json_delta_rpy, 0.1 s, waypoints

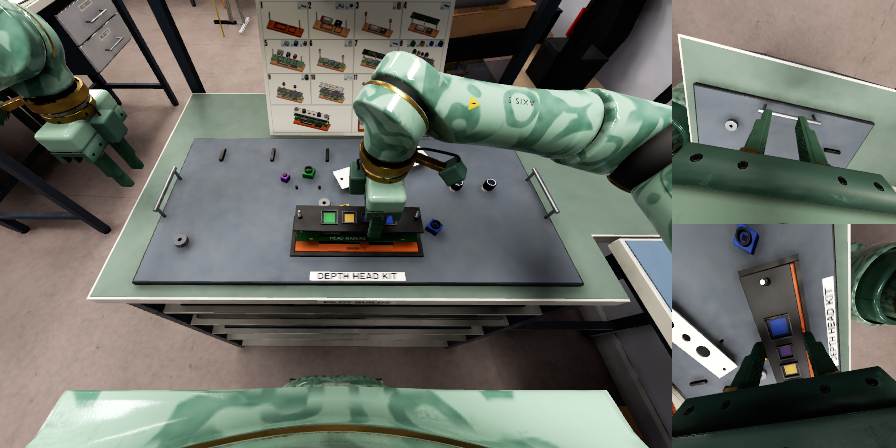R 416 -64 86, 1 0 -100, -100 2 -1, 51. L 497 371 109, -1 1 -100, 100 0 -1, 33. Base. Head 0 58. Camera 171 0 453, 53 0 -85, 0 -100 0

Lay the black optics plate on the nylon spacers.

{"right": {"position": {"x": 0.5, "y": -0.3, "z": -5.3}, "rotation": {"roll": -0.5, "pitch": -0.3, "yaw": -0.7}, "grip": 0.38}, "left": {"position": {"x": 0.1, "y": -0.6, "z": -0.2}, "rotation": {"roll": 0.2, "pitch": -0.1, "yaw": 0.0}}, "base": {"forward": -0.5, "left": -0.3, "turn_left": 0.0}, "head": {"pan": -0.1, "tilt": -0.2}}
